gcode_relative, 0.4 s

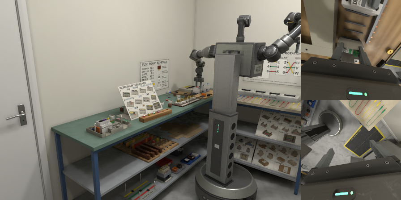R 419 -260 530, 0 0 -100, 90 -44 0, 110. L 396 697 75, 0 0 -100, 18 -98 0, 44. Base. Camera -1759 -1061 635, 60 76 -25, 78 -63 -1

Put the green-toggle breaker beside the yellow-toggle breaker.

T2 G91 G1 X0.8 Y-1.0 Z25.2 A0.0 B0.0 C0.0 S34.0
